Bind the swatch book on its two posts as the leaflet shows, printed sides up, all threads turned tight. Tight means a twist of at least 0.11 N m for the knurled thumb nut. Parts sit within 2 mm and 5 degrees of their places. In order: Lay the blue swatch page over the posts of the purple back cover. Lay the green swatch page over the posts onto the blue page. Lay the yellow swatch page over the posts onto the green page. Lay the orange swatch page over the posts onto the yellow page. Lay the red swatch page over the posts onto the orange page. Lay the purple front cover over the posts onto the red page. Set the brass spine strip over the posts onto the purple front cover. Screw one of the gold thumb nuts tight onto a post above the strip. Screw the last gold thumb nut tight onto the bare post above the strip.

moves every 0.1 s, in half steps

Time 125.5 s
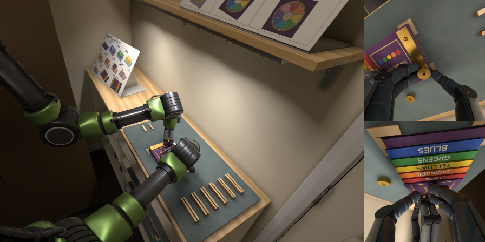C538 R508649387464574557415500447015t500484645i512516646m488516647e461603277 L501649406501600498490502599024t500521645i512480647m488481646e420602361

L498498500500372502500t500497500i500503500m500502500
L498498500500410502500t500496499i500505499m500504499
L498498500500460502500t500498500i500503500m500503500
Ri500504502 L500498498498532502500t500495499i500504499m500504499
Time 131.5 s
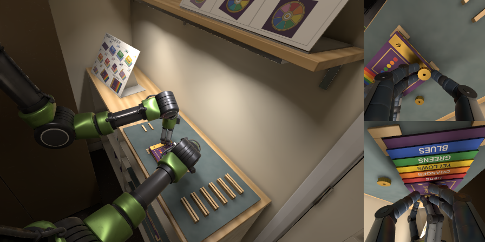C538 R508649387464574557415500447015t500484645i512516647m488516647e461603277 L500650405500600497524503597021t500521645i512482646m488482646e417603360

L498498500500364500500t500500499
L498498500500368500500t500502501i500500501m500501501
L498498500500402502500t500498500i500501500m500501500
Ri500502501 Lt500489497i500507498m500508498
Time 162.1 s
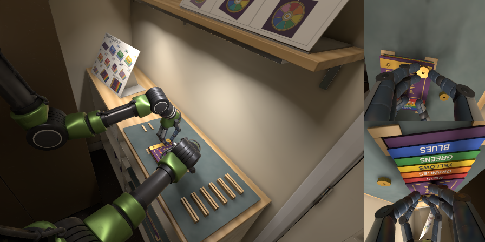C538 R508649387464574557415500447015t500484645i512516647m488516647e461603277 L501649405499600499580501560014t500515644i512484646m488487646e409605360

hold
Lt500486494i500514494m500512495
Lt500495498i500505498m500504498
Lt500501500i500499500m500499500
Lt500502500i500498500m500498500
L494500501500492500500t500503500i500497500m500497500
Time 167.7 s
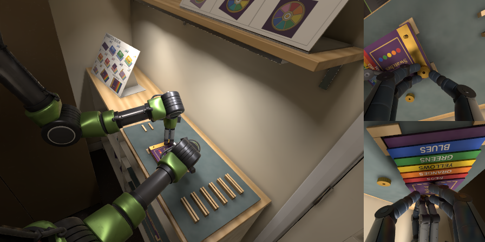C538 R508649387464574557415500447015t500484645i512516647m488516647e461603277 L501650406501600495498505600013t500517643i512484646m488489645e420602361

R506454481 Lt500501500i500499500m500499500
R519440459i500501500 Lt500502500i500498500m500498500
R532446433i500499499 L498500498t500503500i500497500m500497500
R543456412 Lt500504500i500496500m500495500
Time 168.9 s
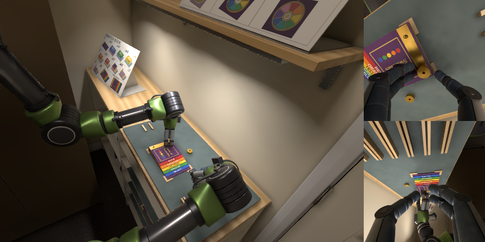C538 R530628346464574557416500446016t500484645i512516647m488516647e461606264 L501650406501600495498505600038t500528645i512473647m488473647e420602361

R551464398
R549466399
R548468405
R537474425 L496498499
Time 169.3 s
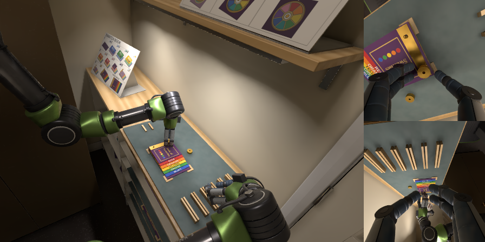C538 R538623330464574556416500446016t500484645i512516647m488516647e465605261 L501650406501600495498505600038t500528645i512473647m488473647e420602361

R525480448 L496490499
R511490472 L502468498500498500500
L512452496500490500500
L529458490500478500500
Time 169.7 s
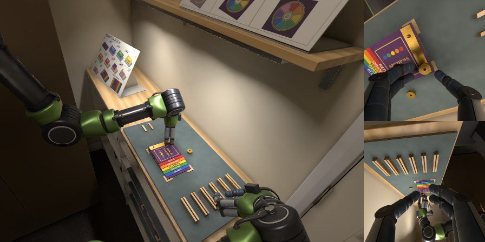C538 R543620322464574556416500446016t500484645i512516647m488516647e468604260 L501647405501600496497505600038t500528645i512473647m488473647e421602362

L542476484500466500500
R500498500 L554492481500460500500
L556496483500456502500
L558498480498456500500
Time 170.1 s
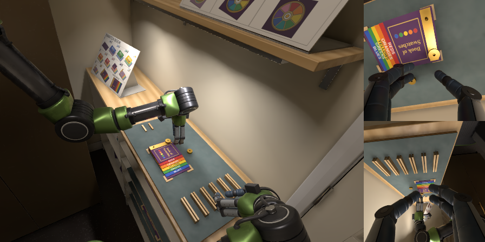C538 R543620322464575556416500446016t500484645i512516647m488516647e468604260 L509643403502600496478504597038t500528645i512473647m488473647e431597363

L558500480498456500500
L556512481498458500500
L552522483500460500500
L540528485500468500500
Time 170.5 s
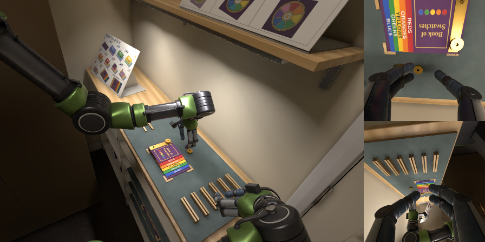C538 R543620322464575556416500446016t500484645i512516647m488516647e468604260 L521645399502600496450505587038t500528645i512473647m488473647e444589365

L529524490500476500500
L513516494
hold
hold
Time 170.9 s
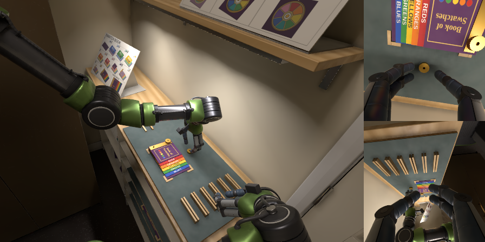C538 R543620322464575556416500446016t500484645i512516647m488516647e468604260 L525648398502600496441505581038t500528645i512473647m488473647e450585365

hold
hold
L498502500
L500514502500498500500
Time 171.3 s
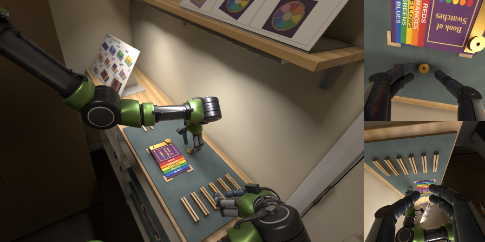C538 R543620322464575556416500446016t500484645i512516647m488516647e468604260 L525649398502600496441505581038t500528645i512473647m488473647e450585365

L502528502
L502538502
L500538500500498498500
L498526500
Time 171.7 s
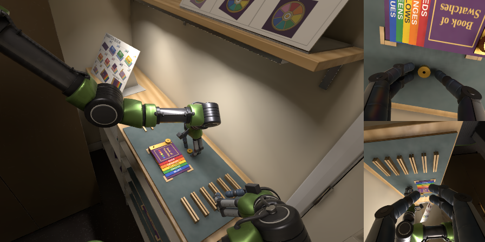C538 R543620322464575556416500446016t500484645i512516647m488516647e468604260 L526655398503600496440505580038t500528645i512473647m488473647e452583366

hold
Lt500497501i500504500m500505500
Lt500496501i500505500m500506500
Li500505500
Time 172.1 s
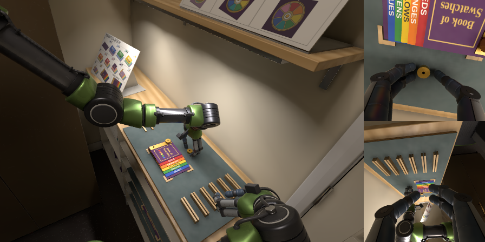C538 R543620322464575556416500446016t500484645i512516647m488516647e468604260 L525655399503600497440505580033t500526646i512476647m488477647e452583366

Lt500495500i500505500m500506500
Lt500494500i500505500m500506500
Li500505500m500506500
Lt500494500i500505500m500506500
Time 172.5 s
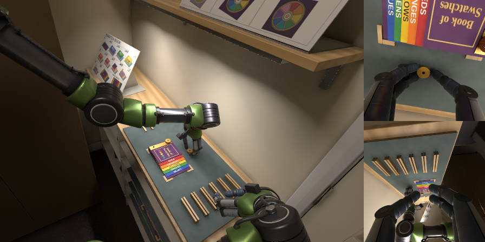C538 R543620322464575556416500446016t500484645i512516647m488516647e468604261 L525655399503600497440504580025t500523646i512481647m488483647e452583366

Lt500494500i500505500m500506500
Lt500494500i500505500m500506500
Lt500497500i500506500m500506500
Lt500496499i500503499m500503499
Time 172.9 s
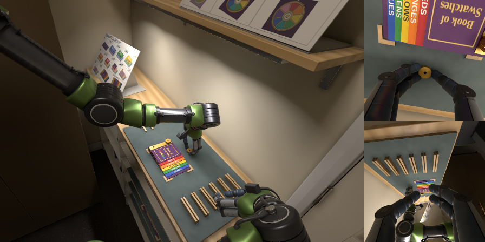C538 R543620322464575556416500446016t500484645i512516647m488516647e468604260 L526655399503600497440504580018t500521646i512485647m488488648e452583366

Lt500491496i500506497m500506497
Lt500486494i500509496m500509495
Lt500485494
R496500503 L498502498i500509496
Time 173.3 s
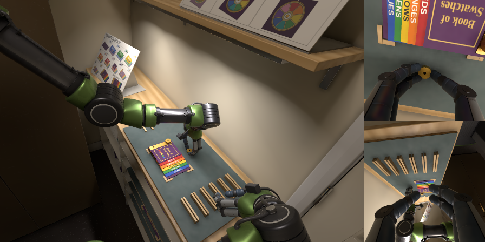C538 R543620322464575556416500446016t500484645i512516647m488516647e468604260 L526656399503600496440505580015t500519644i512485647m488489646e452583366

R490504513 L498488498t500488496i500510496
R482508529 L496472499
R469518555 L486448500
R456524576 L470436500
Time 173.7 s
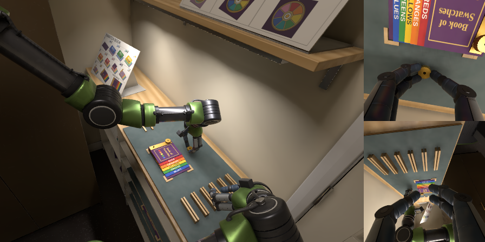C538 R540622328464575556416500446016t500484645i512516647m488516647e466605261 L525650398503600496440505580015t500519644i512485646m488489646e450584366

R445530592 L439446500
R442530596 L411466500
R442532598 L389488500
R444532598 L383498501
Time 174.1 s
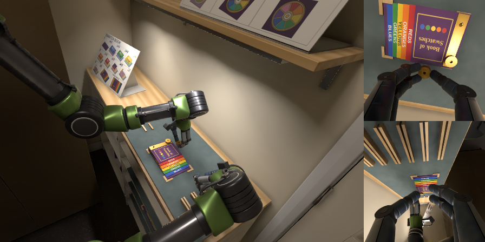C538 R531627342464575556416500446016t500484645i512516647m488516647e461606263 L513645398504600496440506580015t500519644i512485646m488489646e437594364

R446534598 L381502501
R446534598 L387504499
R446534598 L407504498
R444532598 L431502499
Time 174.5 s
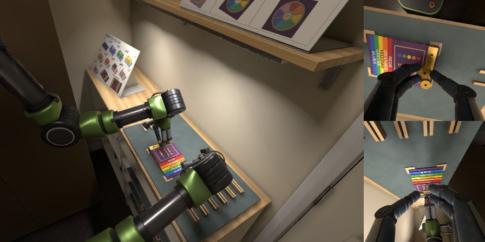C538 R521634362464575556416500446016t500484645i512516647m488516647e460605267 L492645398504600496440506580015t500519644i512485646m488489646e420602360

R444532596 L462500499
R446532596 L482500500
R447532592
R451532585
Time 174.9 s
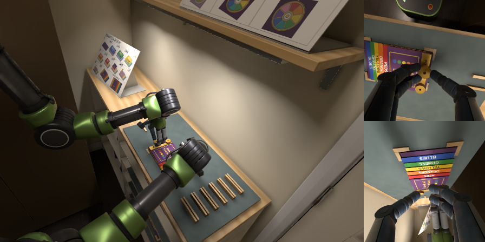C538 R511640379464575556416500446016t500484645i512516647m488516647e460605272 L488645398503600496440505580015t500519644i512485646m488489646e416603359

R462532565
R475532542
R488534518
R493536505
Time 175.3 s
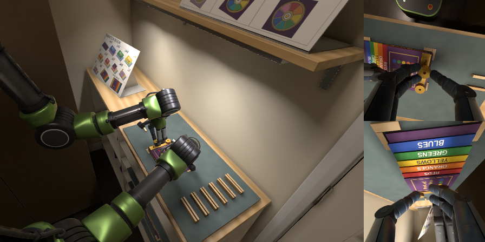C538 R507645386464575556416500446016t500484645i512516647m488516647e460604276 L488645398503600496440505580015t500519644i512485646m488489646e416603359

R498530498
R500522498
R500512498
Ri500499500
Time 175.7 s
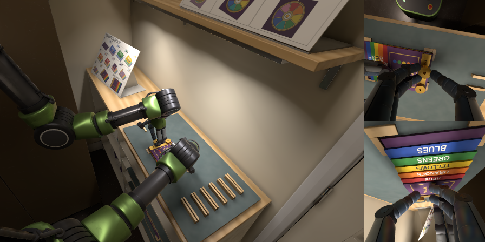C538 R507649387464574556416500446016t500484645i512516646m488516647e461603277 L488645398503600496440505580015t500519644i512485646m488489646e416603359

hold
hold
hold
Ri500499501
L496500497
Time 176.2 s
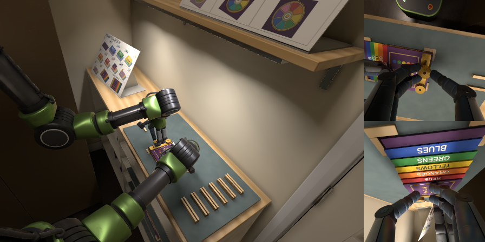C538 R507649387464574556416500446016t500484645i512517646m488516647e461603277 L488645398503600496440505580015t500519644i512485646m488489646e416603360

L493500493
L491502491
L491504489t500489497i500511495m500509496
Ri500498501 L491504491500502502500
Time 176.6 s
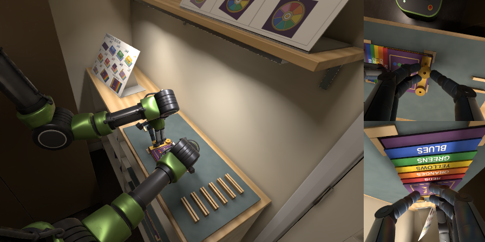C538 R507649387464574556416500446016t500484645i512517646m488516647e461603277 L487646397503600496440505580015t500519644i512485646m488489646e415604359

L491504491
L493504495
Ri500498501 L496508497
L500512500
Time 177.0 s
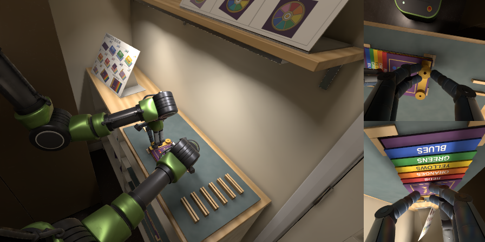C538 R507649387464574556416500446016t500484645i512516646m488516647e461603277 L486647396502600496441505580015t500519645i512486646m488489646e414604358

L500512500
L500512500
L500512500500504500500
L498510498500540500500
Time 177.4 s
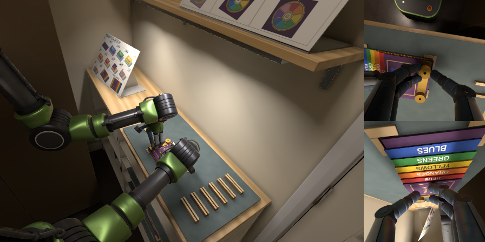C538 R507649387464574556416500446016t500484645i512516647m488516647e461603277 L486649396503600496441505581015t500519645i512486646m488489646e414604358

R500500500500500500500 L500498500500500500500
L498498500
R500500500
hold
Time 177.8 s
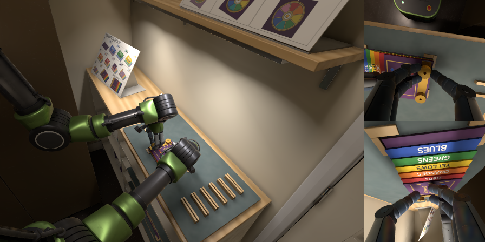C538 R507649387463574556416499446015t500484645i512516647m488516647e461603277 L486649396502600496442505581015t500519645i512486645m488489646e414604358

hold
hold
L498500498500544500500
L500500500500588500500
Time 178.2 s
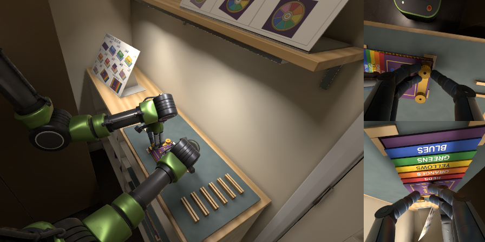C538 R507649387463574556416499446015t500484645i512515647m488516647e461603277 L486649396502600496442505581015t500519645i512486646m488489646e413605358

L498500500500622500500t500488496i500510497m500507498
Ri500500499 L498498500500624500500
L498498500502588498500
L498500500502546498500
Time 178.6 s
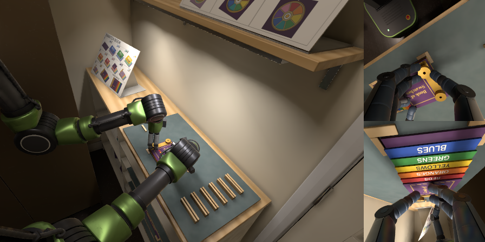C538 R507649387463574556416499446015t500484645i512515646m488516647e461603277 L486649396498600495511505599015t500518645i512485646m488488646e404606355

Ri500501500 L498500500i500512495m500509496
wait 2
R498504498i500501501 Lt500492497i500509497m500507498
R498506498 Lt500497499i500503499m500502499
Ri500502501 L498500502t500501500i500499500m500499500
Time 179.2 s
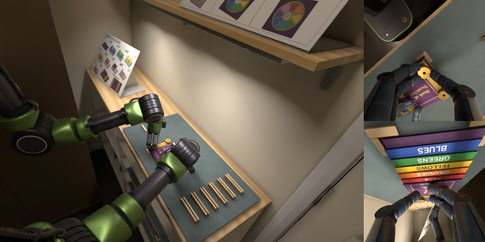C538 R507649387464574556416500446015t500484645i512515646m488516647e461603277 L486649396499600495518505598015t500519645i512485646m488488646e403607355

L496502503500492500500t500502500i500498500m500498500
L496502503500454500500t500503500i500497500m500497500
R498506500 L496502503500412500500t500504500i500497500m500497500
L496500501500380500500
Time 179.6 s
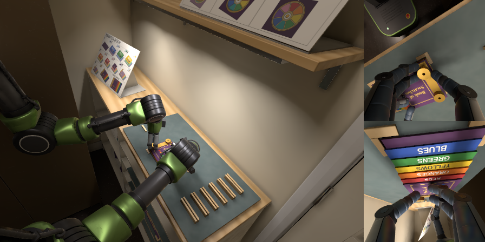C538 R507649387464574556416499446015t500484645i512515646m488516647e461603277 L486649396500600495495505600022t500522645i512481646m488484647e405606356

Ri500503501 L498500500500376502500t500496500i500502500m500501500
L498498500500410502500t500495499i500504499m500504499
R498506498 L500498500500460502500t500488496i500509497m500510496
L500498500500530500500t500483493i500514495m500516494
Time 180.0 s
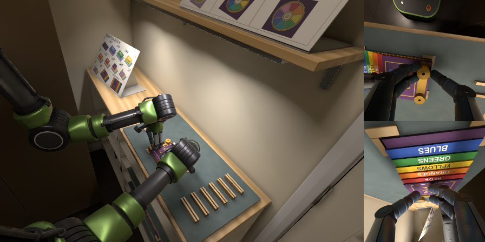C538 R507649387463574556416499446016t500484645i512516646m488516647e461603277 L486650396502600496442505581018t500518644i512483646m488485646e413604358

L500498500500584500500t500489496i500510497m500511496
L500496500500618500500t500494498i500507498m500507498
Ri500502502 L500496500500630500500
L500498500500632500500
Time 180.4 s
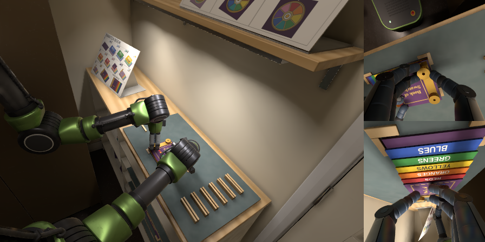C538 R507649387464574556416499446015t500484645i512516646m488516647e461603277 L486650396500600495487505599016t500518644i512483646m488486646e406606356

L500498500500634498500i500506498m500507498
L500498500500632498500
L500498500499626496500t500496499i500504499m500505499
L500498500501588496500t500499500i500501500m500502500
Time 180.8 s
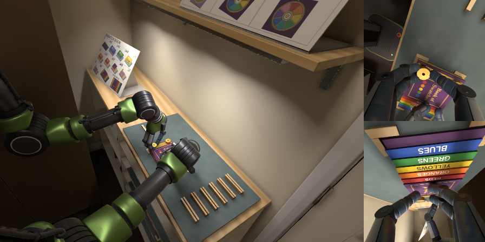C538 R507649387464574556416499446015t500484645i512516647m488516647e461603277 L486650396495600496569507572016t500518644i512484646m488485647e398607354

L500496500501538496500t500501500i500499500m500499500
L498498500500470498500t500502500i500498500m500498500
L496498503500416500500t500502499i500498499m500498499
Ri500503502 L498500502500382500500t500502500i500498500
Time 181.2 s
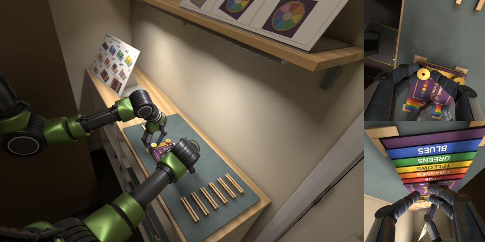C538 R507649387464574556416499446015t500484645i512515646m488516647e461603277 L486649396496600496567506574021t500520644i512482646m488483647e397607354

L498500500502370500500i500499500
L500498500502368500500
L498498500502368500500t500498500
Ri500504501 L498498500500368502500t500498500
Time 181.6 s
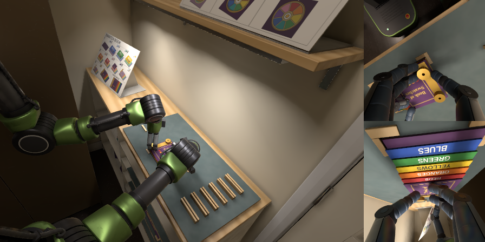C538 R507649387464574556416499446015t500484645i512516647m488516647e461603277 L486649396501600495495505600022t500521644i512481646m488482646e405606356

L498498498500374502500t500499501i500502500m500501500
L498498498500412502500i500501500
L498498498500462502500t500493498i500507498m500508498
L500500500500530502500t500485494i500513496m500513496
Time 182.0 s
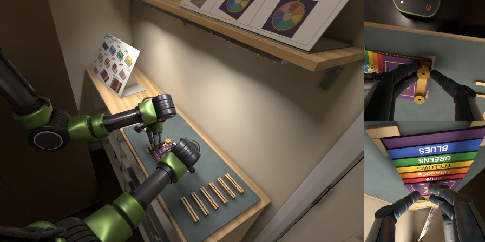C538 R508649387464574556416499446016t500484645i512517646m488516647e461603277 L486649396503600496442505581019t500519645i512482646m488483646e413605358

L500500500498584500500t500484493i500514495m500514495
Ri500503502 L500498500498618500500t500486495i500512496m500511496
L500498500500630500500t500489496i500511497m500509497
Ri500503502 L500498498502634500500t500490497i500510497
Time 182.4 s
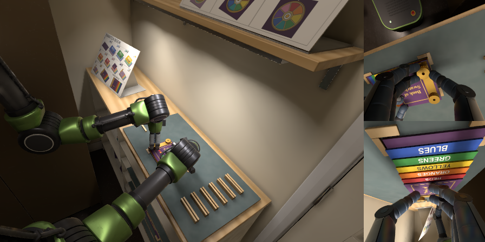C538 R507649387464574556416499446016t500484645i512516646m488516647e461603277 L486649396499600494497506600015t500517644i512483646m488486646e406606356

L500498498502634498500t500491497i500509497m500508497
L500498498500632498500t500492498i500508498m500507498
L500498500500624498500t500494498i500505498m500505498
L500498500500588498500t500498499i500502499m500502499
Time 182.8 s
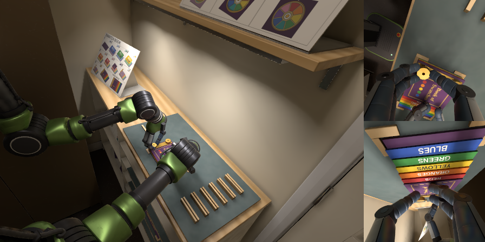C538 R507649387464574556416499446015t500484645i512516647m488516647e461603277 L486649396495600496562506578016t500518644i512484646m488485646e398607354

L500498502499538496500t500501500i500499500m500499500
L498498500500470498500t500502500i500498500m500498500
L496500503500416500500t500503500i500498500m500498500
L496500501500382500500t500502500
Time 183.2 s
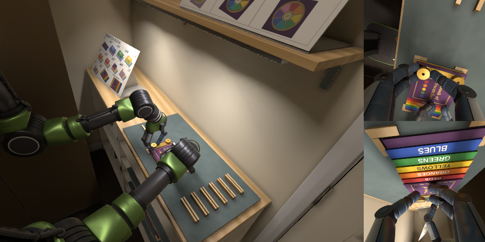C538 R507649387464574556416499446015t500484645i512516647m488516647e461603277 L486649396496600496567506574021t500520644i512481646m488482646e397607354

L498500500502370500500
L500498500502368500500t500499500
L500498500502368500500
L498498500500368502500
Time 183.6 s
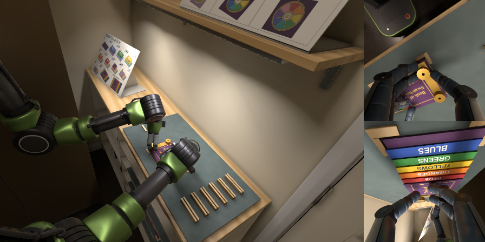C538 R507649387464574556416499446015t500484645i512516647m488516647e461603277 L486649396501600495495505600022t500520644i512480646m488482646e405606356

L498498498500374502500t500498501i500503500m500501500
L498498498500412502500t500499500i500502499m500502499
L498498498500462502500t500493498i500507498m500507498
L498500500500532502500t500487494i500511496m500512496
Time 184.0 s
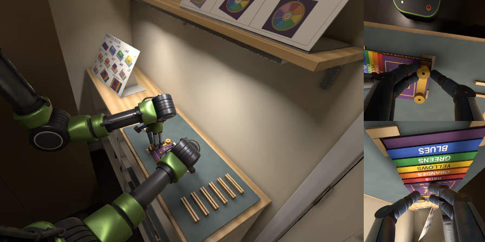C538 R508649387464574556416499446016t500484645i512516647m488516647e461603277 L486649396503600496442505581019t500519645i512482646m488484646e413605358

L500500500498584500500t500489495i500509497m500509497
L500498500500618500500t500493497i500507498m500506498
L500498498500630500500t500493498i500508498
L500498498500634500500t500491497i500509497m500507498
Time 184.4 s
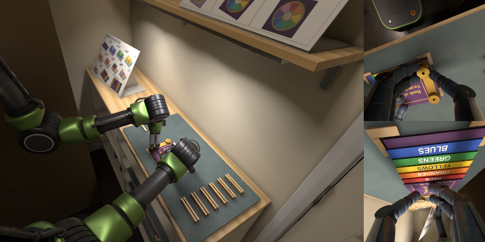C538 R507649387464574556416499446016t500484645i512516647m488516647e461603277 L486649396499600495496505600016t500517644i512483646m488486645e406606356

L500498498500634498500t500490497i500510497m500508498
L500498500500634498500i500509497m500507498
L500498500502626498500t500493498i500507498m500505498
L498498502501590496500t500497499i500502499m500502499
